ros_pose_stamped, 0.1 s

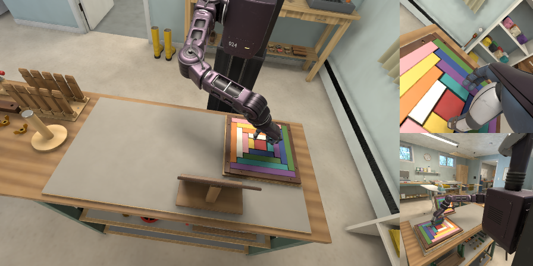R 440 206 79, -1 0 -100, -21 98 0, 57, tips 12 5 105, 20 74 105, 5 74 105, -9 34 56, -18 33 50. Base. Camera 928 59 665, -58 -13 -81, -33 94 9
pose: {position: {x: 0.4401, y: 0.2065, z: 0.0790}, orientation: {x: 0.107, y: -0.994, z: -0.001, w: 0.003}}
gripper: {position: 0.0567}
thumb: {thumb_x: 0.0124, thumb_y: 0.0046, thumb_z: 0.1047}
index: {index_x: 0.0201, index_y: 0.0737, index_z: 0.1054}
middle: {middle_x: 0.0052, middle_y: 0.0740, middle_z: 0.1055}
ring: {ring_x: -0.0086, ring_y: 0.0343, ring_z: 0.0556}
little: {little_x: -0.0180, little_y: 0.0330, little_z: 0.0501}
base: {forward: 0.0000, left: 0.0000, turn_left: 0.000}

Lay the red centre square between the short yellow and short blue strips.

pose: {position: {x: 0.4349, y: 0.1872, z: 0.1055}, orientation: {x: 0.107, y: -0.994, z: -0.001, w: 0.003}}
gripper: {position: 0.0806}
thumb: {thumb_x: 0.0124, thumb_y: -0.0102, thumb_z: 0.1037}
index: {index_x: 0.0200, index_y: 0.0885, index_z: 0.1043}
middle: {middle_x: 0.0052, middle_y: 0.0899, middle_z: 0.1055}
ring: {ring_x: -0.0086, ring_y: 0.0342, ring_z: 0.0557}
little: {little_x: -0.0175, little_y: 0.0332, little_z: 0.0496}
base: {forward: 0.0001, left: 0.0000, turn_left: 0.000}
